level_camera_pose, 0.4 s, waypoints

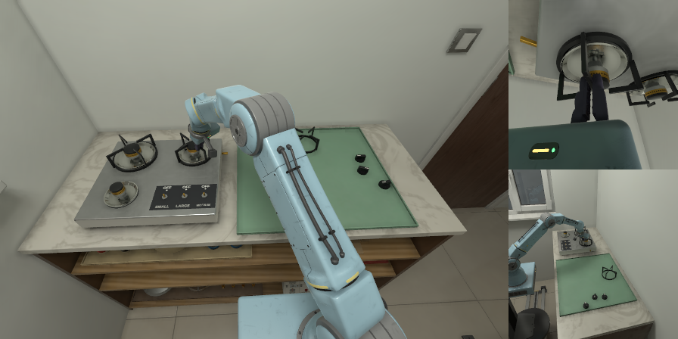R -205 553 633, -25 94 22, -68 0 -74, 4. Base. Camera 1542, 0 73 68, 100 0 0
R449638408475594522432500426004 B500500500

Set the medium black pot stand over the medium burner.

R449638408475594523432500426016
